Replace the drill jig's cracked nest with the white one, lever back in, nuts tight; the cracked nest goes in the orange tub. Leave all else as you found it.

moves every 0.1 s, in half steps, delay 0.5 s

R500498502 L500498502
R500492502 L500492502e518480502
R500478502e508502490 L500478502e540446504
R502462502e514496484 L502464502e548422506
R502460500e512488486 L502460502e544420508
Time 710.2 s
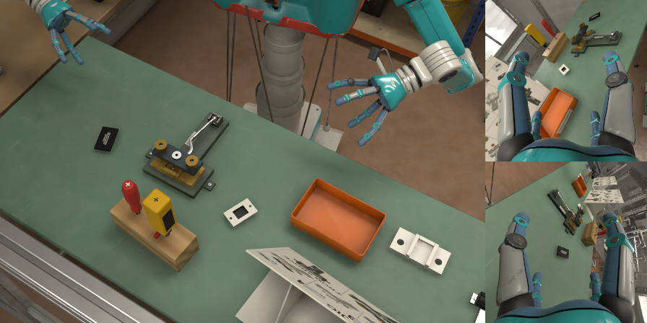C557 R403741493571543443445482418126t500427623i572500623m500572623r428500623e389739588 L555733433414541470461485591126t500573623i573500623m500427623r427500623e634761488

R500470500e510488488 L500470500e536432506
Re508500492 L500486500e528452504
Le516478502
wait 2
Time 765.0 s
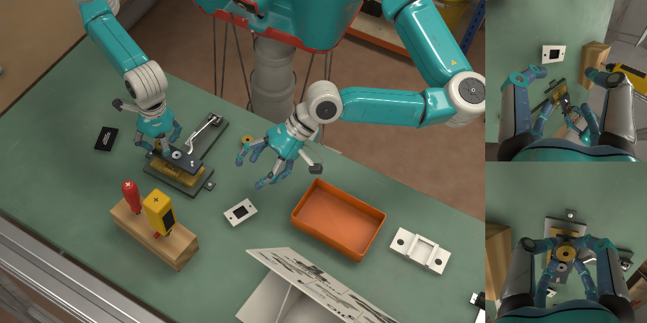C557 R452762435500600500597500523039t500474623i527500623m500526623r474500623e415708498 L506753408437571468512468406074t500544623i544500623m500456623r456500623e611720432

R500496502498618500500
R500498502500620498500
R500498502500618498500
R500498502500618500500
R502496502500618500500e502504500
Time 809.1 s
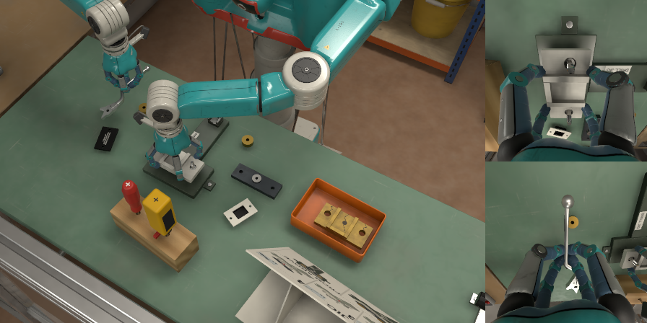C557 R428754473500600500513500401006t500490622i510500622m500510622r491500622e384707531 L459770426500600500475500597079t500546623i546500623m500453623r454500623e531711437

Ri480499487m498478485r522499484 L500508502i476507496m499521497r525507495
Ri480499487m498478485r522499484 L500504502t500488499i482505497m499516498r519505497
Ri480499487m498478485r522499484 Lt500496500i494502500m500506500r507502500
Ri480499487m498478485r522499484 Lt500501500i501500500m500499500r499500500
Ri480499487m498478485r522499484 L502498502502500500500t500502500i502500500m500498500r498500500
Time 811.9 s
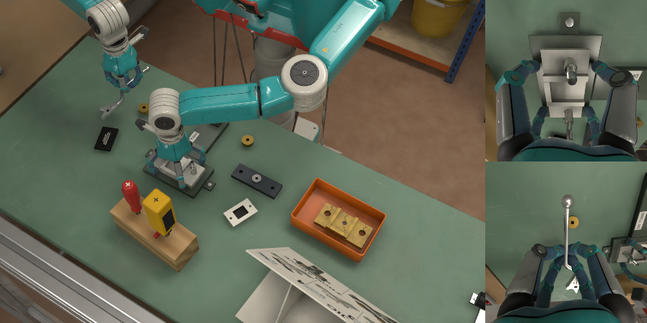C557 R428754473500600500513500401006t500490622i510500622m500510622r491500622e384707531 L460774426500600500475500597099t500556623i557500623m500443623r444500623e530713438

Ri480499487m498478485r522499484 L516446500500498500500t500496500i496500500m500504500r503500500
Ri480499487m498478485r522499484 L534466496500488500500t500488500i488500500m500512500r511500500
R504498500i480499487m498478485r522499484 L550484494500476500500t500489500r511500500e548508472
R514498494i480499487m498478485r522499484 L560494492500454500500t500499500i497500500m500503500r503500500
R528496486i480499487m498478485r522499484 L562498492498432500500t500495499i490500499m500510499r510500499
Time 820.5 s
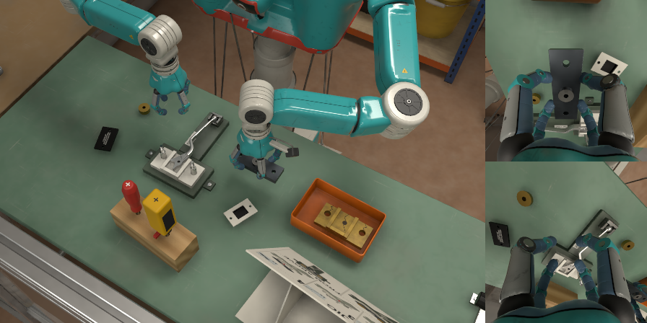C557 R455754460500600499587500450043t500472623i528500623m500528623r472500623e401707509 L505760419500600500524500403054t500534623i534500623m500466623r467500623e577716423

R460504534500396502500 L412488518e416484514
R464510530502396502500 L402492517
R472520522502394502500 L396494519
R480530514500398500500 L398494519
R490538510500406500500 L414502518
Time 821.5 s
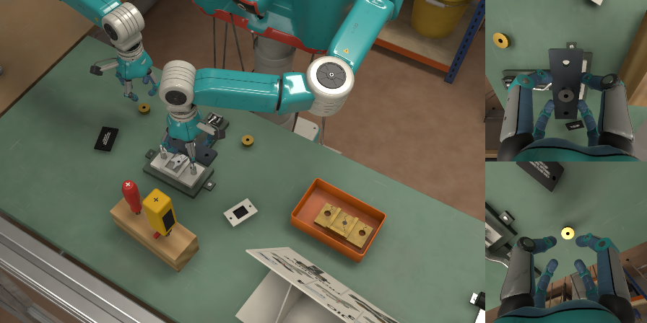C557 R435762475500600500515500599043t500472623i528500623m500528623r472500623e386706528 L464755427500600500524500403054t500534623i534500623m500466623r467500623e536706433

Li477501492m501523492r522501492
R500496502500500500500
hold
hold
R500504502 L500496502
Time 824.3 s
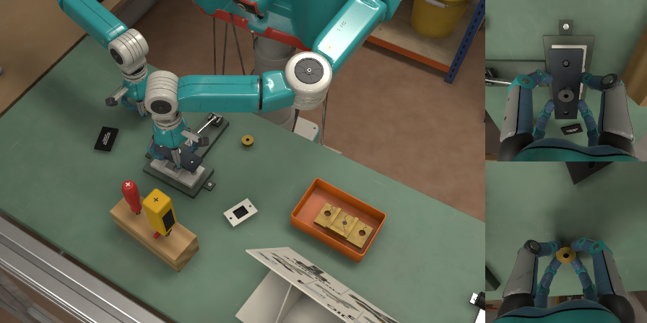C557 R435779475500600500485500599024t500481622i519500622m500518622r481500622e387714529 L459764428500600500525500403054t500534623i534500623m500466623r467500623e531710437

L500516502i477501492m502523492r522501492
Li477501492m502523492r522501493
Li477501492m502523492r521501493
Li477501492m502523492r521501493
Li477501492m502523492r521501493
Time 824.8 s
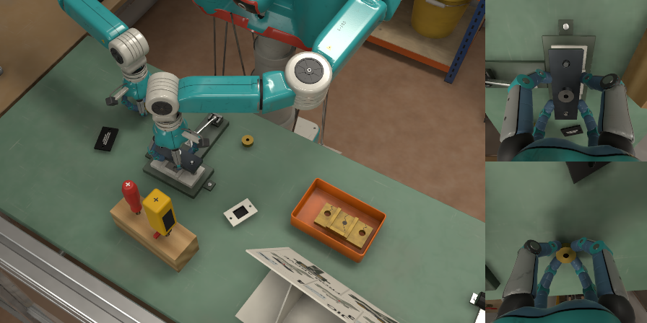C557 R435778475500600500485500599024t500481622i519500622m500518622r481500622e387714529 L459765428500600500525500403053t500533623i534500622m500466622r467500622e531710437

Li477501492m502523492r522501493
L500512502i477501492m502522492r522501493
L500508502i477501492m502522492r521502493
L500500502i477502492m502523492r521502493
R500498500r514500494 L502492502i477502492m502523493r521502493
L502490502i477502492m502523493r522502493
L500488502i477502492m502523492r522502492
L500488502i477502492m502523492r522502493
Li477502492m502523492r522502493
Li477502492m502523492r522502493
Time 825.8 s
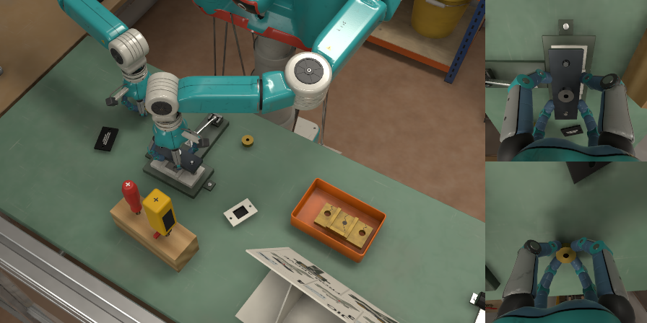C557 R435779475500600500485500599024t500481622i519500622m500518622r481500622e387714529 L459765428500600500525500403053t500533623i534500623m500466622r467500623e531710437

Li477502492m502523492r522502492
Li477502492m502523492r522502492
Li477502492m502523492r522502492
Li477502492m502523492r522502492
Li477502492m502523492r522502492
L502494502i477502492m502523492r522502492
Li477502492m502523492r522502492
Li477502492m502523492r522502492
L502496502i477502492m502523492r522502492
L502498502i477502492m502523492r522502492
L502502502i477502492m502523492r522502492
L500506502i477502492m502523492r522502492
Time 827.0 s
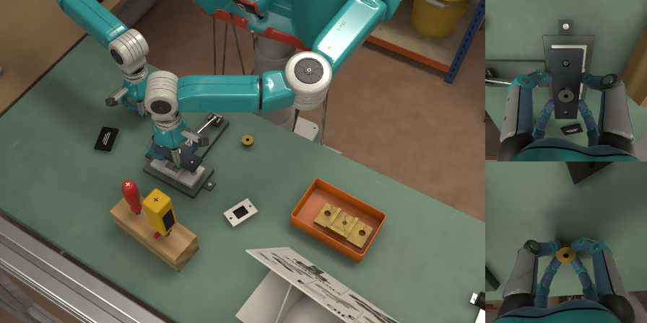C557 R435779475500600500485500599024t500481622i519500622m500518622r481500622e387714529 L459764428500600500525500403054t500533623i534500623m500466623r467500623e531710437

L500508502i477502492m502523492r522502492
L502512502i477502492m502523492r522502493
L500514502i477502492m502523492r522502493
L500514502i477502492m502523492r522502493
Li477502492m502523492r522502493
Li477502492m502523492r522502492
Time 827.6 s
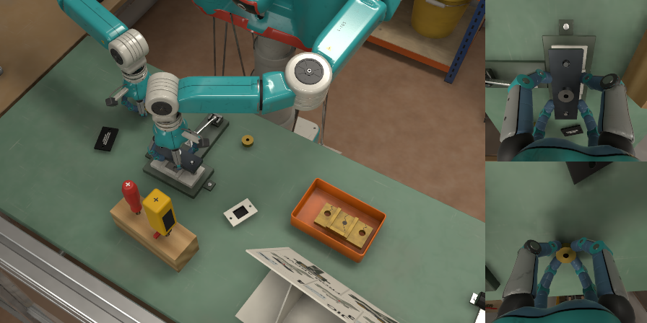C557 R435779475500600500485500599024t500481622i519500622m500518622r481500622e387714529 L459765428500600500525500403053t500533623i534500623m500466623r467500623e531710437

Li477502492m502523492r522502492
Li477502492m502523492r522502492
Ri486499493r514499493 Li477502492m502523492r521502493
L502512502t500484494i477502492m502523492r521502493
L502508502i477502492m502523492r521502493
L502500502i477502492m502523492r522502493
Ri487499494r514499494 L502492502i477502492m502523492r522502493
Ri487499494r514499494 L500490502i477502492m502523492r522502493
Ri487499494r514499494 L500488502i477502492m502523492r522502493
Ri487499494r514499494 L502488502i477502492m502523492r522502493
Ri487499493r514499493 L502490502i477502492m502523492r522502492
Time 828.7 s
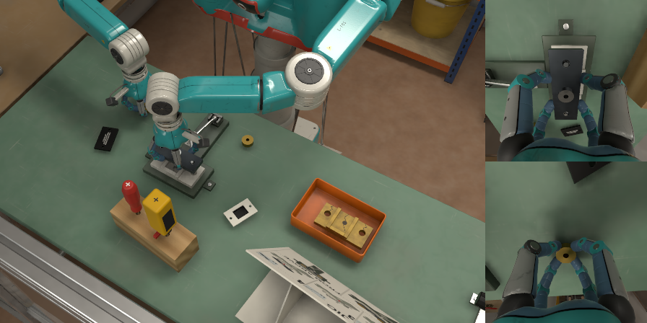C557 R435779475500600500485500599024t500481622i519500622m500518622r481500622e387715529 L459765428500600500525500403053t500533622i534500622m500466622r467500623e531710437

Ri487499493r514499493 Li477502492m502523492r522502492
Ri487499494r514499494 Li477502492m502523492r522502492
Ri487499494r514499494 Li477502492m502523492r522502492
Ri487499494r514499494 Li477502492m503523492r522502492
Ri487499494r514499493 Li477502492m503523492r522502492
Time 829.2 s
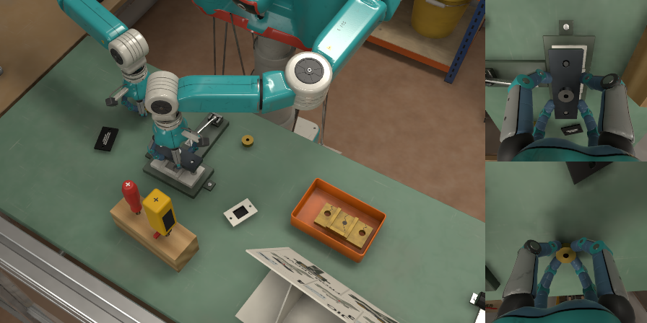C557 R435779475500600500485500599024t500481622i519500622m500518622r481500623e387714529 L459764428500600500525500403053t500533622i534500623m500466623r467500623e531710436

Ri487499494r514499493 Li477502492m503523492r522502492
Ri487499494r514499493 Li477502492m503523492r522502492
Ri487499494r514499494 L502496502i477502492m503523492r522502492
Ri487498494r514498494 L502498502i477502492m503523492r522502492
Ri487498494r514498494 L500504502i477502492m503523492r522502493
Ri487498494r514498493 L500508502i477502492m503523492r522502493
Ri487498494r514498493 L502508502i477502492m503523492r522502493
Ri487498494r514498493 L502512502i477502492m503523492r522502493
Ri487498494r514498493 L502514502t500485495i477502492m503523492r522502493
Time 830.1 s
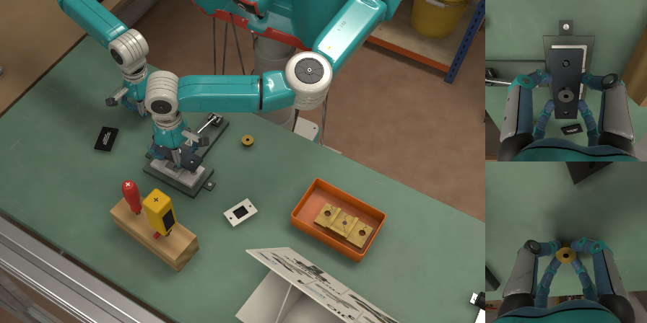C557 R435779475500600500485500599024t500481622i519500622m500518622r481500623e387714529 L459764428500600500525500403053t500533622i534500623m500466623r467500623e531710436

Ri487498494r514498493 L502516502i477502492m503523492r522502493
Ri487498494r514498493 Li477502492m503523492r522502493
Ri487498494r514498493 Li477502492m503522492r522502493
Ri487498494r514498494 Li477502492m503522492r522502493
Ri487498494r514498494 Li477502492m503522492r522502492
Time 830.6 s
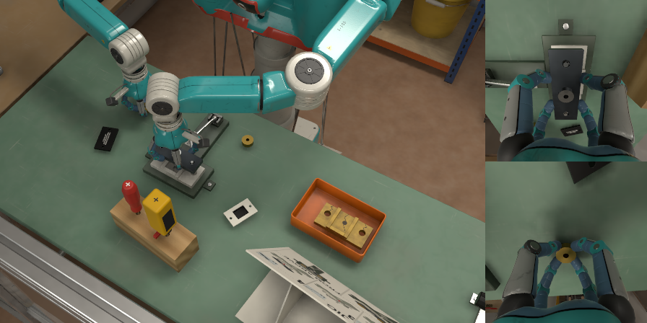C557 R435779475500600500485500599024t500481622i519500622m500518622r481500622e387714529 L459765428499600500525500403053t500533622i534500622m500466622r467500623e531710437

Ri487498494r514498493 Li477502492m503522492r522502492
Ri487498494r514498493 L502512502i477502492m503522493r522502493
Ri487498494r514498493 L502508502i477502492m503522493r522502493
Ri487498494r514498493 L502500502i477502492m503522493r522502493
Ri487498494r514498493 L502494502i477502492m503522493r522502493
Ri487498494r514498493 L502490504i477502492m503523492r522502493
Ri487498494r514498493 L502488504i477502492m503523492r522502493
Ri487498494r514498493 L500488502i477502492m503523492r522502492
Ri487498494r514498493 Li477502492m503523492r522502492
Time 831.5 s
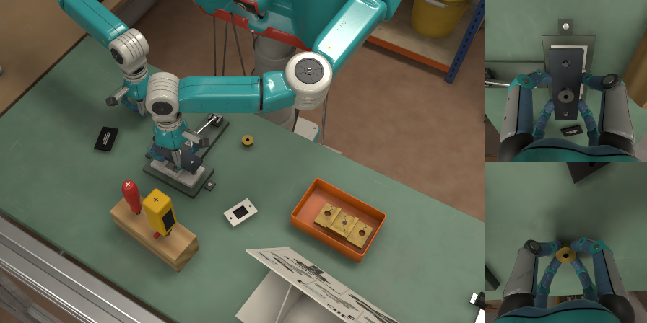C557 R435779475500600500485500599024t500481622i519500622m500518622r481500623e387715529 L459765428500600500525500403053t500533622i534500622m500466622r467500622e531710437

Ri487498494r514498493 Li477502492m503523492r522503492
Ri487498494r514498493 Li477502492m503523493r522503493
Ri487498494r514498493 Li477503492m503523493r522503493
Ri487498494r514498493 Li477503492m503523492r522503492
Ri487498494r514498493 Li477503492m503523492r522503493
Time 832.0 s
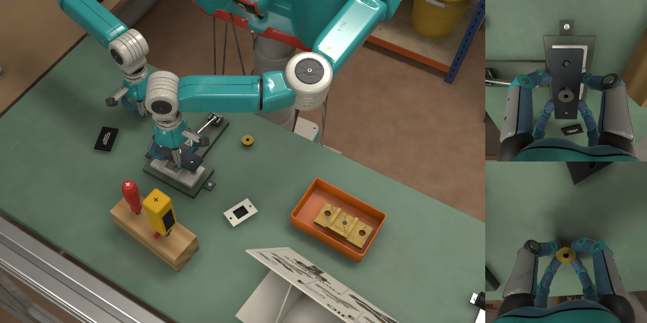C557 R435779475500600500485500599024t500481622i519500622m500518622r481500622e387714529 L459764428500600500525500403054t500533622i534500622m500466622r467500623e531710436

Ri487498494r514498493 Li477503492m503523492r522503493
Ri487498494r514498493 Li477503492m503523492r522503493
Ri487498494r514498493 L502496502i477503492m503523492r522503493
Ri487498494r514498493 L502498502i477503492m503523492r522503492
Ri487498494r514498493 L502502502i477503492m503523492r522503492
Ri487498494r514498493 L500506502i477503492m503523492r522503492
Ri487498494r514498493 L500508502i477503492m503523492r522503493
Ri487498494r514498493 L500512502i477503492m503523492r521503493
Ri487498494r514498493 L500514502i477503492m503523492r521503493
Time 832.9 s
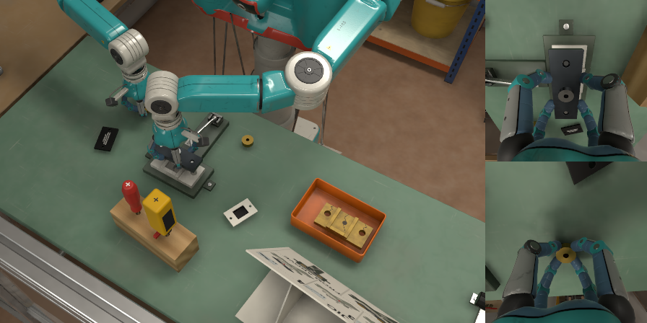C557 R435779475500600500485500599024t500481622i519500622m500518622r481500622e387714529 L459764428500600500525500403054t500533622i534500623m500466623r467500623e531710436

Ri487498494r514498493 L500516502i477503492m503523492r521503493
Ri487498494r514498493 Li477503492m503523492r521503493
Ri487498494r514498493 Li477503492m503523492r522503493
Ri487498494r514498493 Li477503492m503523492r522503493
Ri488498494r514498493 Li477503492m503523492r522503493
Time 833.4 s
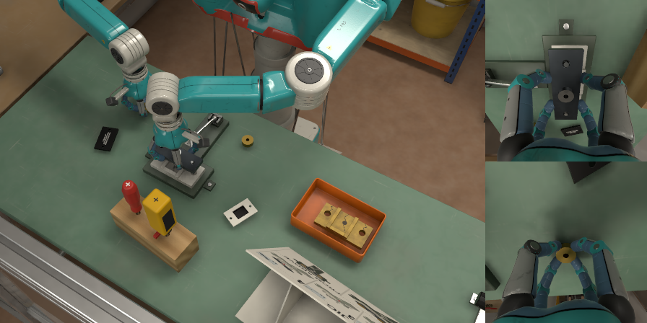C557 R435779475500600500485500599024t500481622i519500622m500518622r481500622e387714529 L459765428499600500525500403053t500533622i534500622m500466623r467500623e531710437

Ri488498494r514498493 L502498502t500488497i482502495m502517495r517502495
Ri488498494r514498493 Lt500496499i494501499m501506499r506501499
Ri487498494r514498493 Lt500501500i501500500m500499500r499500500
Ri487498494r514498493 Lt500502500i502500500m500498500r498500500
Ri487497494r514497493 Lt500503500i503500500m500497500r497500500
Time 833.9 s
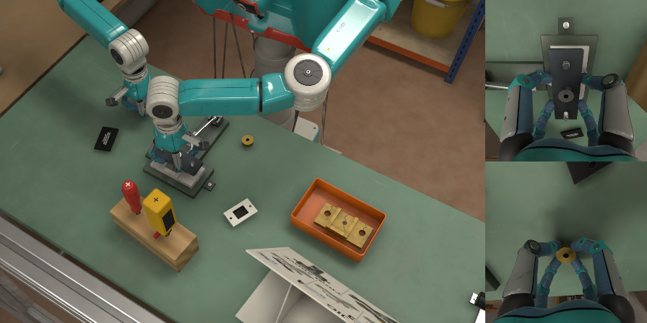C557 R435779475500600500485500599024t500481622i519500622m500518622r481500622e387714529 L459768428500600500525500403054t500534622i534500623m500466623r467500623e531712437

Ri487497494r514497493 Lt500503500i503500500m500497500r497500500
Ri487497494r514497493
Ri487497494r514497493
R500494502i488497494r514497493
R500488502i488497494r514497493 Li501500500m500499500r499500500
R502478502i488497494r514497493 Lt500501500r498500500
R502460502i488497494r514497493 L500490502i501500500m500499500
R502442500i488497494r514497493 L502480502r499500500
R504434496t500513494i485497494m499482491r516497492 L502462502
R506434492t500514493i483497492m500479489r518497490 L504450500i501500500
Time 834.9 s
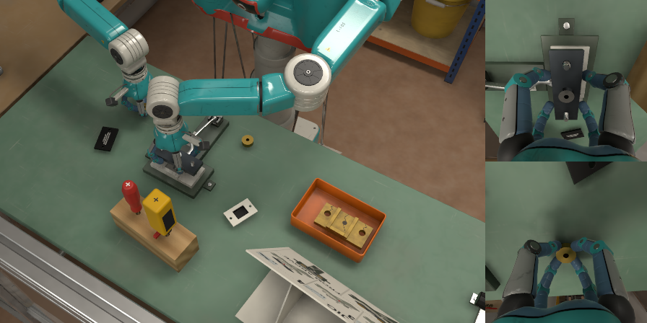C557 R435778475500600500485500599024t500481622i519500622m500518622r481500622e387714529 L459768428500600500525500403063t500538623i538500623m500461623r462500623e531712437

R510440480500498500500t500516491i481497490m500477487r521497488 L512446498
R516448466i481497490r521497489 L528450494t500497500i496500500m500504500r504500500
R524458450500498500500i481497490r520497489 L558470486498500504500t500489500i489500500m500511500r511500500e566502462
R530466436500498500500i481497490r520497489e538480444 L584488480494496512500t500496500i493500499m500507499r507500499e600520451
R536476422500498500500i481497490r520497489 L598500475490490522500i498500500m500502500r502500500e628532453
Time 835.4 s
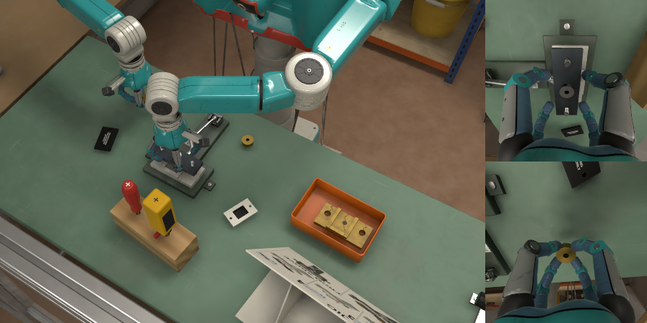C557 R435766474500600500485500599024t500481622i519500622m500518622r481500622e386707527 L460763428500600500525500403065t500539623i539500623m500461623r460500623e531708436

R540484412t500515492i481497490r520497489 L600502477488486530500t500498500i498500500m500502500r502500500e648532463
R540490412498496500500i481497490r520497489 L602504479486484538500t500492499i490500498m500510498r510500498
R536492418i481497490r520497489 L600502479484484544500t500498500i498500500m500502500r503500500
R530494432i481497490r520497489 L594496483484484548500t500499500i498500500m500502500r503500500
R524494448500498500500i481497490r520497489 L582494486486484548500t500492498i490500497m500510497r511500497
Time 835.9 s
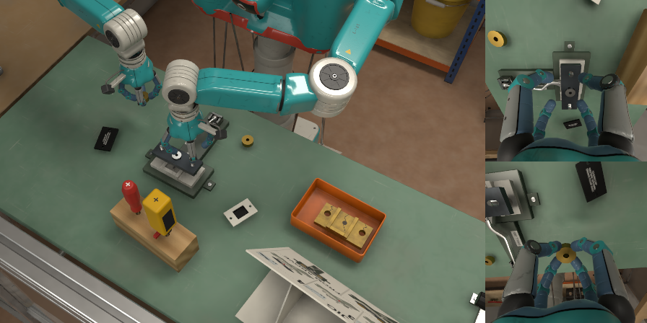C557 R440754461500600500483500599023t500482622i519500622m500518622r482500622e395701514 L474755424493600496527498404051t500533623i532500622m500468622r468500623e553710425

R514494466i481497490r520497489 L566492490490484542500t500498500i497500500m500503500r503500500
R508496480i481497490r520497489 L554492494492488536500t500492498i489500497m500511497r511500497
R504498492i481497490r520497489 L536492496494492528500t500503501i506500502m500494502r494500502
Ri481497490r520497489 L522494498496496518500t500504502r493500502
R500496502498500500500i481497490r520497489 L510496500t500505502
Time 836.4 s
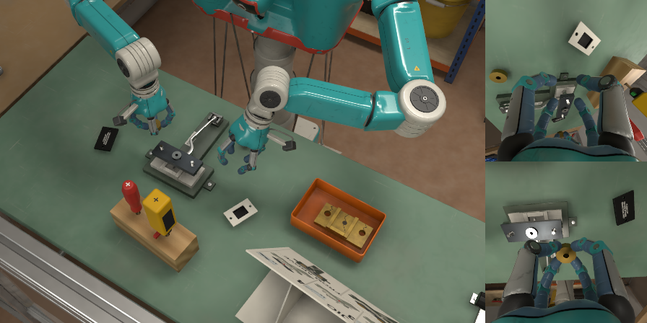C557 R450753439500600500481500598023t500482622i519500622m500518622r482500622e412700499 L500755417457588479543499410043t500529622i528500622m500472622r473500622e597718426

Ri481497490r520497489
Ri481497490r520497489
Ri481497490r520497489
Ri481497490r520497489
Ri481497490r520497489
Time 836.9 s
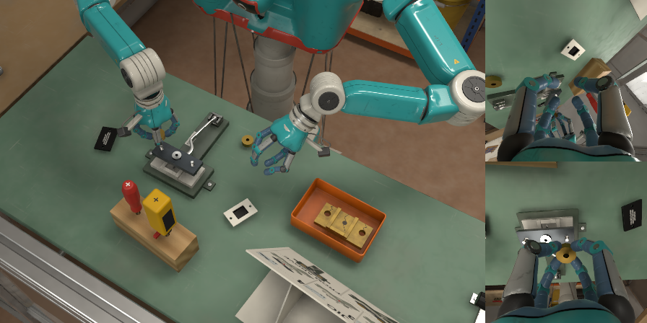C557 R451753434500600500481500598023t500482622i519500622m500518622r482500622e414700497 L510754415438573470550506413040t500527623i526500622m500474622r474500623e615720434

Rt500518490i477497487m500474484r524497486
R500502502500496500500t500520489i475497485m500472482r526497484 L502496502
R500508502500490500500t500520488i474497484m500471481r527497483
R500516502500484500500i474497484r527497483
R500522504500480502500i474497484r527497483
R500524504500482502500i474497484r527497483
R502522502500486500500i475497484r527497483
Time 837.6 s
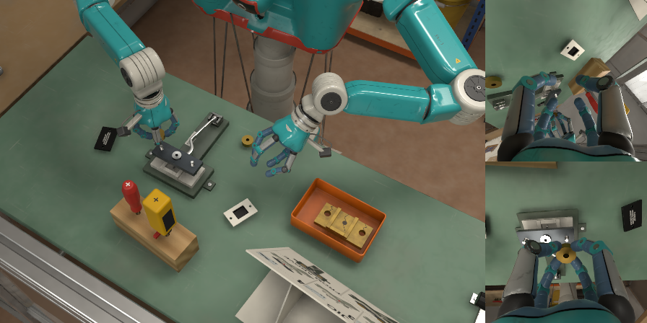C557 R451753434500600500479500598023t500482622i518500622m500518622r482500622e414700497 L510753415438573470550506413043t500528623i528500623m500472623r472500623e615720434

R502518502i475497484r527497483
R500516502i475497484r527497483
R500510502i475497484r527497483
R502504502500508500500t500519489i476497486m500472482r525497485
R500500502500550500500t500518490i478497487m500474484r524497486
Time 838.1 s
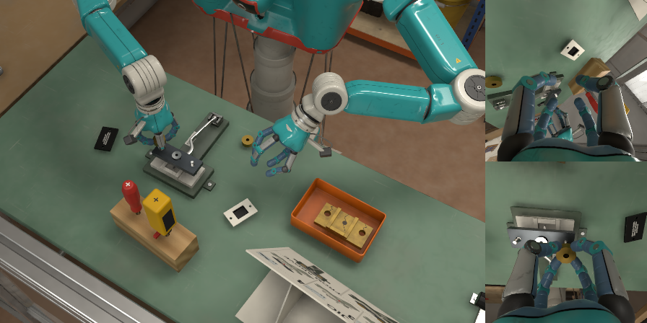C557 R451759435500600500464500593023t500482622i518500622m500518622r482500622e414704498 L510753415438573470550506413043t500528623i528500623m500472623r472500623e615720434

R500498502498594500500t500517491i479497489m500475486r522497488
R500498502498612500500t500516491i480497489m500476486r521497488e498502502
R500498502500616500500t500515492i481497490m500477487r520497489
R500498502500616500500i482497491m500478488r519497490
R500498502500616498500i482497491r519497490
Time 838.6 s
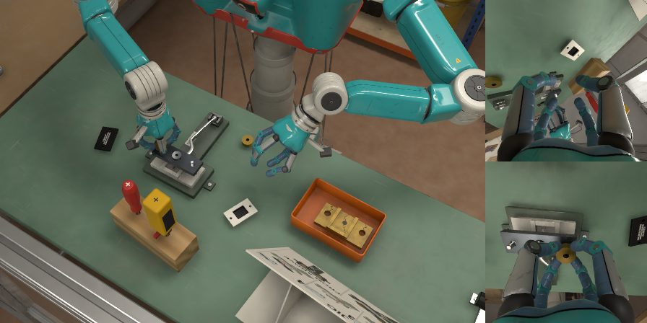C557 R451762435500600500479500598023t500482622i518500622m500518622r482500622e415706498 L510753415438573470550506413043t500528623i528500623m500472623r472500623e615720434

R500498502500618498500t500514493i483497491r519497490
R500498502500618500500i483497491m500479488r519497490e500506502
R500498502500616500500i483497491r518497490
R500498502500616500500i483497492r518497491
R500498502500618500500i483497492m500479489r518497491
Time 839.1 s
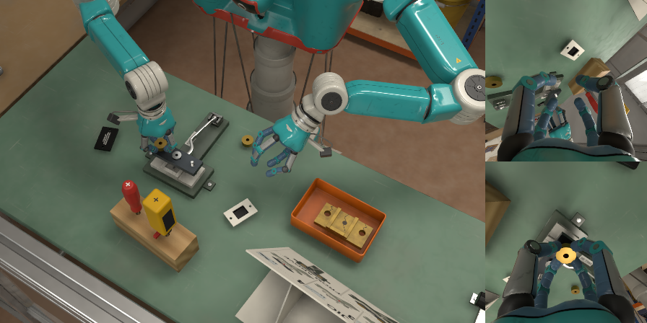C557 R451762435500600500577500564023t500482622i518500622m500518622r482500622e415707498 L510753415438573470550506413043t500528623i528500623m500472623r472500623e615720434

R500498502500618500500i484497492r518497491e502506500
R500500502500616500500i484497492m500480489r517497491
R500500502500616500500t500513493i484497492r517497491
R500498502498618500500i484497492r517497492
R500500502498618500500i484497492r517497492e500510502
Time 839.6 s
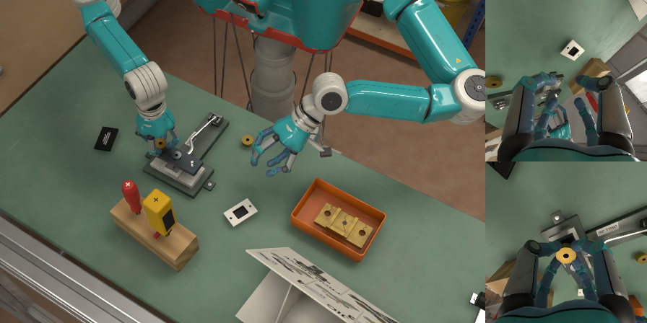C557 R451762435500600500592500460023t500482622i518500622m500518622r481500622e415710498 L510753415438573470550506413043t500528623i528500623m500472623r472500623e615720434

R500500502500616500500i484497492r517497492
R500500502500616500500i484497492r517497491
R500500502500618500500i484497492r517497491
R500500504500618500500i483497491r517497491
R500500504500618500500t500514493i483497491m500479488r518497491e502512502
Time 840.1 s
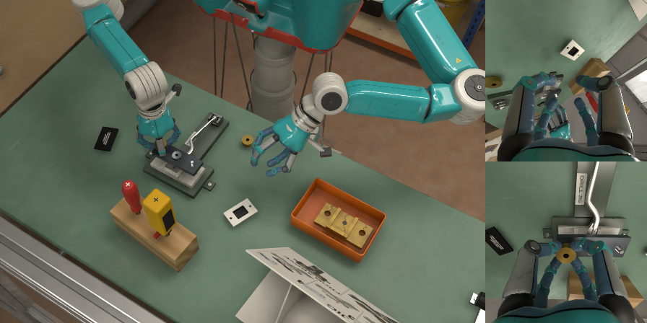C557 R451762435500600500505500400023t500482622i518500622m500518622r481500622e416712498 L510753415438573470550506413043t500528623i528500623m500472623r472500623e615720434

R500500504498618500500i482497491r518497491
R500500504498616500500i482497491m500478488r518497491
R500500504500616500500t500511495i486498494m500483492r514498494
R500500504500618500500t500504498i495499498m500494497r505499498
R500500504500610500500t500499500i501500500m500501500r499500500e506514502
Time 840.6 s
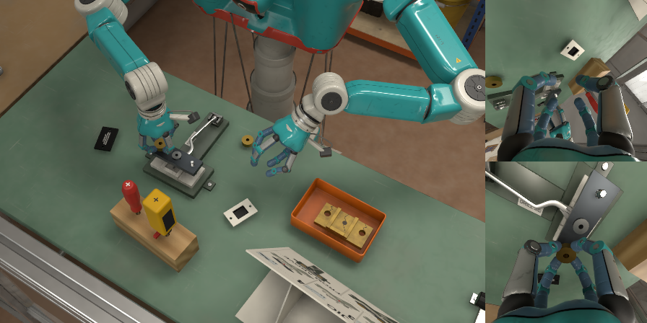C557 R451763435500600500413500451023t500482622i519500622m500518622r482500622e417716498 L510753415438573470550506413043t500528623i528500623m500472623r472500623e615720434

R500502504500568500500t500498500i502500500m500502500r498500500
R500502502500524500500t500497500i503500500m500503500r497500500
Rt500497500i503500500m500504500r496500500
hold
R502496502t500498500i502500500m500503500r497500500
